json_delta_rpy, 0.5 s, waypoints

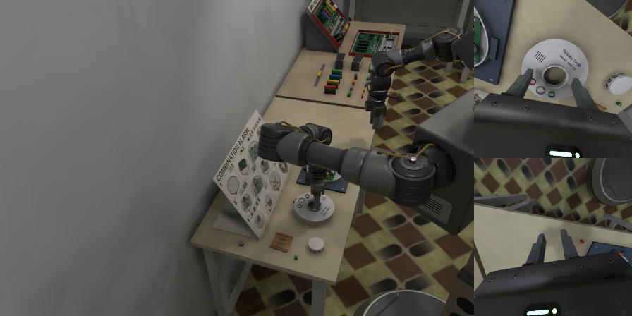R 574 -297 107, 0 0 -100, -82 58 0, 30. L 455 163 64, 0 0 -100, -71 71 0, 76. Base. Camera -306 984 1227, 64 -41 -65, -60 -79 -9

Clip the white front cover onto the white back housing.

{"right": {"position": {"x": 0.0, "y": 0.2, "z": 0.0}, "rotation": {"roll": -0.1, "pitch": -0.2, "yaw": -0.5}}, "left": {"position": {"x": 0.8, "y": 10.5, "z": -23.1}, "rotation": {"roll": 0.1, "pitch": 0.2, "yaw": 0.1}}, "base": {"forward": -0.2, "left": 0.0, "turn_left": -0.1}}
